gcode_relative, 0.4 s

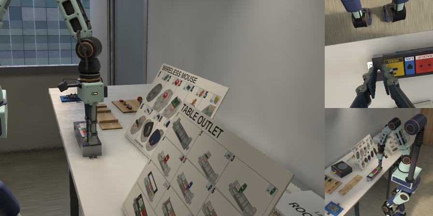R 347 -32 63, 1 -1 -100, -10 100 -1, 15. Base. Camera 142 -1212 502, 34 90 -27, 94 -34 3

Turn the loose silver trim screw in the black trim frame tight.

G91 G1 X-0.2 Y0.5 Z0.1 A-0.2 B0.0 C48.1 S14.9
